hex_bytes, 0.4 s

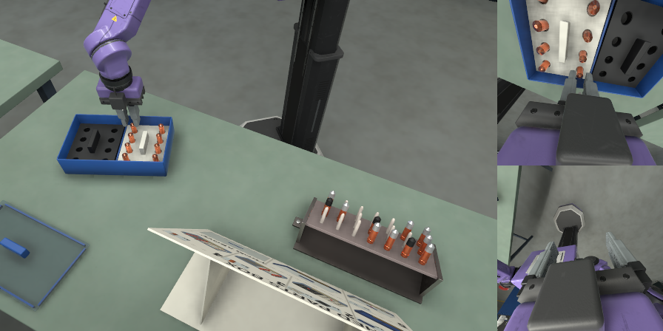R -232 146 1281, 0 100 0, -28 0 96, 94. L -276 668 660, 1 100 2, -100 1 0, 18. Base. Camera 1587, 3 79 61, 100 -4 0

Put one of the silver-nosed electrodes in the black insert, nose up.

8008008008008008000007FE7F9527800800800CF6800800800
